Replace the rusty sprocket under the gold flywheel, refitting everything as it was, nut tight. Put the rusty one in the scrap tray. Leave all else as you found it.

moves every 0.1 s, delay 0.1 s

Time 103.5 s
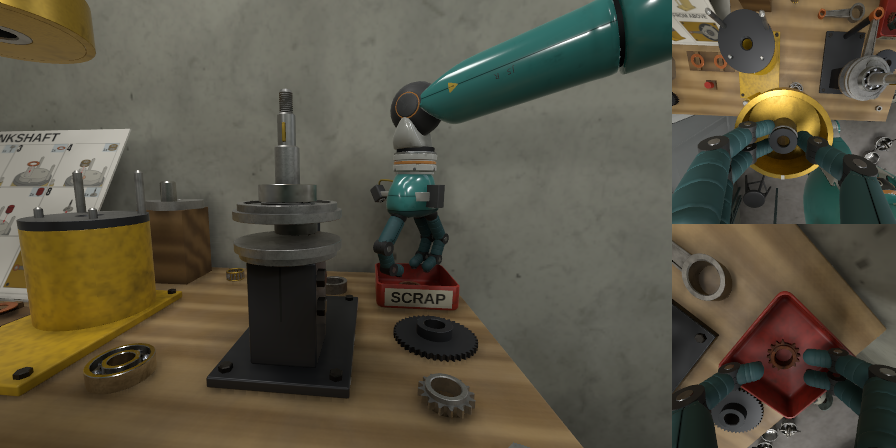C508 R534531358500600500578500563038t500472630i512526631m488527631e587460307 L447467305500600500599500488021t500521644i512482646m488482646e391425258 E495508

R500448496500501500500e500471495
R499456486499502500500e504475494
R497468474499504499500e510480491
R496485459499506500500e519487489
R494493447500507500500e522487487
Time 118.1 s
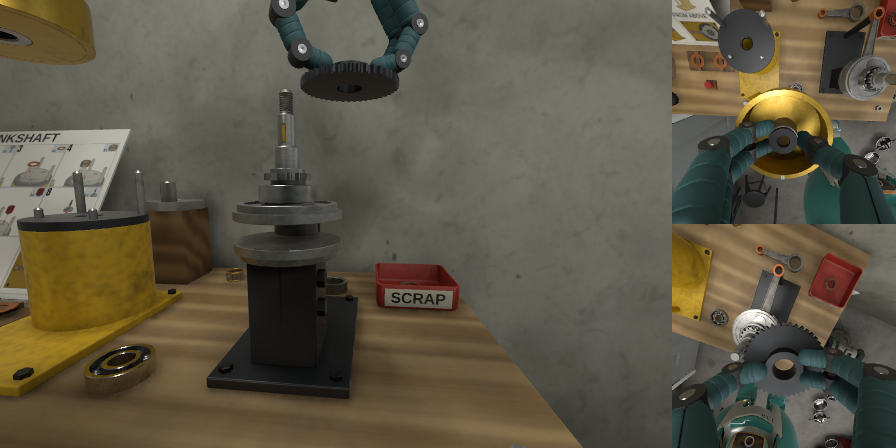C508 R504475319500600500595500532030t500475629i512522631m488523631e572427299 L447467305500600500599500488021t500521644i512482646m488482646e392425258 E495508

R478498494
R491499497
R498499499
hold
hold
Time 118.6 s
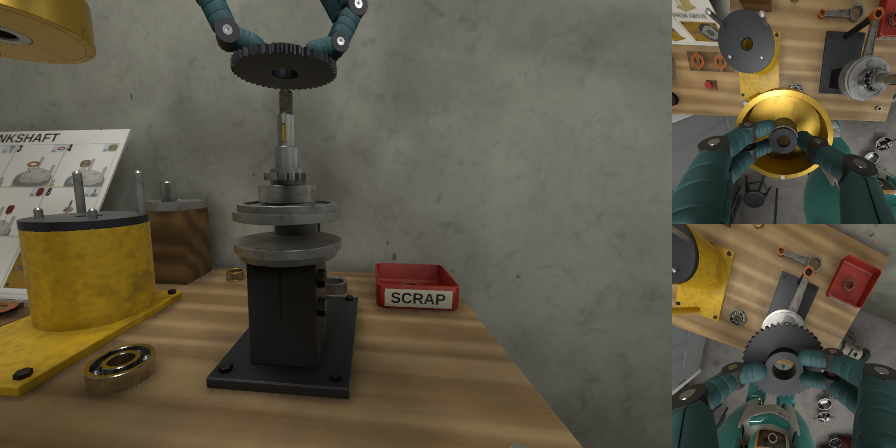C508 R495474317500600500595500532030t500475629i512522631m488523631e567427299 L447467305500600500599500488021t500521644i512482646m488482646e391425258 E495508

R500506500
R500513500
R501521500e503506503
R501526500e503507504
R501527499
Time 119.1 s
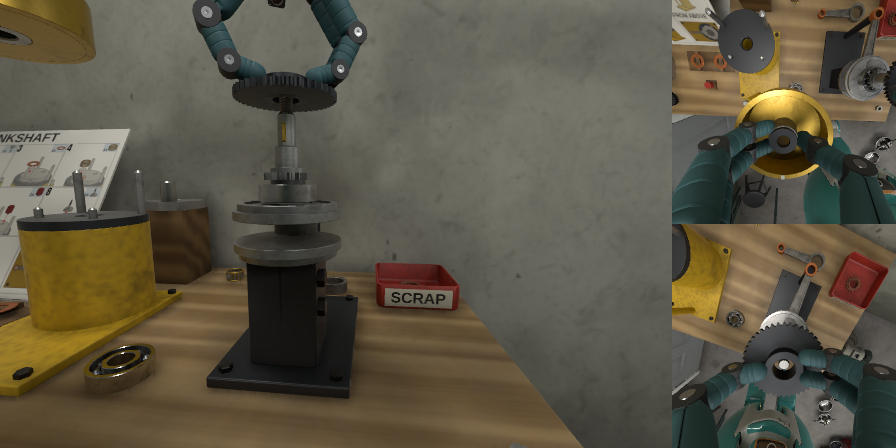C508 R495483318500600500595500532030t500475629i512522631m488523631e568429301 L447467305500600500599500488021t500521644i512482646m488482646e392425258 E495508

R500523499
R501520499
R500516500
R501512500
R501508499
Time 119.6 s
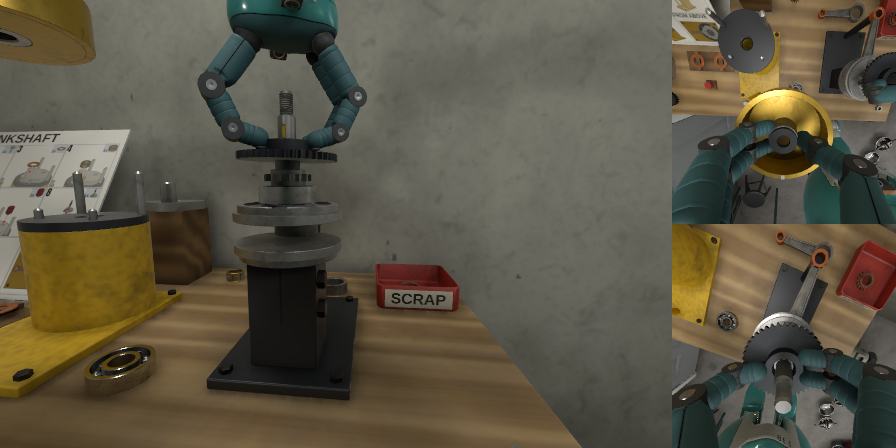C508 R495494318500600500595500532030t500475629i512522631m488522631e568434303 L447467305500600500599500488021t500521644i512482646m488482646e392425258 E495508

R501503499
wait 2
R501502499t500507498i500493497m500493498
Rt500501500i500499500m500499500
Rt500499500i500501500m500501500
R501500500t500497500i500503500m500503500
